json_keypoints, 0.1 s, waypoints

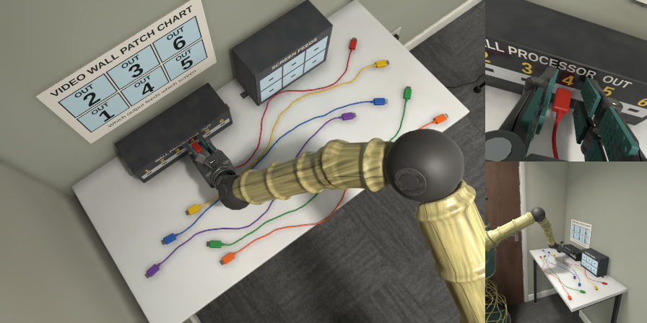R 947 1 71, 87 5 -49, 5 -100 -1, 31. Base. Camera 478 51 1185, 31 -11 -94, -54 -84 -8
{"arm": {"points": [842.9, -5.1, 129.3, 946.2, 26.5, 71.0, 948.8, -24.5, 70.4]}, "base": [0.0, 0.0, 0.000]}

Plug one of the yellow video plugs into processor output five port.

{"arm": {"points": [833.2, -5.1, 137.6, 936.9, 26.8, 80.3, 939.7, -24.1, 79.6]}, "base": [-0.6, 0.0, 0.000]}
